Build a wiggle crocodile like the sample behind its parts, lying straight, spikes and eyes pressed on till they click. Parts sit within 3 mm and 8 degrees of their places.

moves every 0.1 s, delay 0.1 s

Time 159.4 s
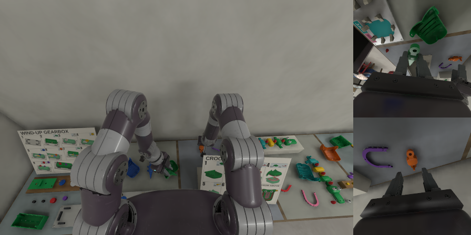C549 R544705367504594534401500511051e544582335 L491687315538591486536499593025e467565317 E498549

R499505497 L490495499499490499500
R500500499500500500500 L495497499500494499500
R500499499
L500499499500500500500
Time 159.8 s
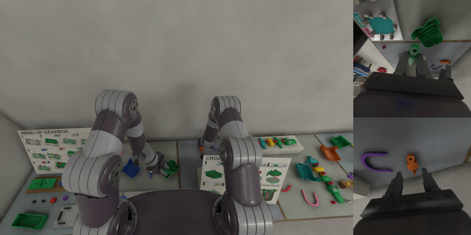C549 R544709367504594534401500511051e544585336 L487685315542590492519500598025e462563315 E498549

hold
hold
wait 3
R499505501500499500500 L498499499500498500500
R499511503500498500500 L495499500500495501500
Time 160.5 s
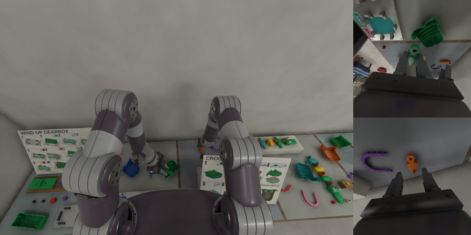C549 R544709366504594534401500511051e543585336 L487685315542590492519500598025e462563315 E498549

R499518505500498500500 L492498500500490501500
R499522507 L489497500500487502500
R500519505500499500500 L487497501500485502500
R500512503 L486497501500484501500
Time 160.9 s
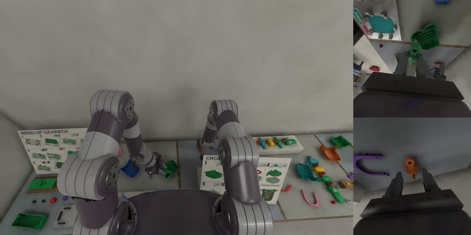C549 R544717369503594534400500508051e543593338 L484684315541591497506500600025e459562313 E498549

R500505501 L485497501500483500500
L485497501501482500500
L486497501501482500500e490497494
L486496501500483500500e490497496
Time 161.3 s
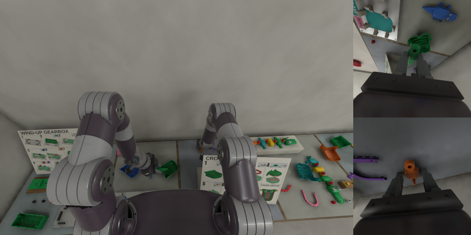C549 R544720370503594534400500508051e544596339 L478683316540591506484500599025e454561310 E498549

L486497501500484500500e489498496
L488497501501486499500
L492497500501490499500
L494498500500493499500
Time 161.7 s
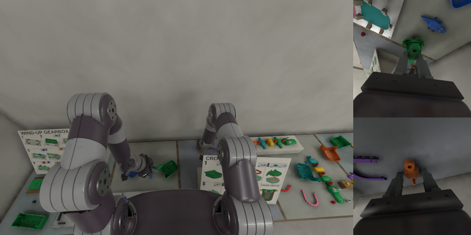C549 R544720370503594534400500508051e544597339 L472682317538591517460500591025e449560308 E498549

hold
L500500499500499500500
hold
L500499499
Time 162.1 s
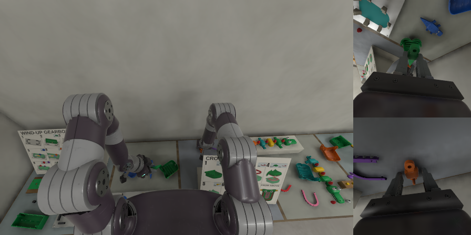C549 R544720370503594534400500508051e544597339 L470682317537591520452500588025e448560308 E498549

hold
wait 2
R500500500500500500460
R500500499500500500460
R500499499501500500460
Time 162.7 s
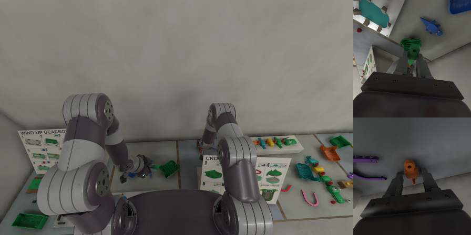C549 R544720370503594534400500508051e544597339 L470682317537591520452500588025e448560307 E498549

hold
R500499499500500500500
R500499499500500500464
hold
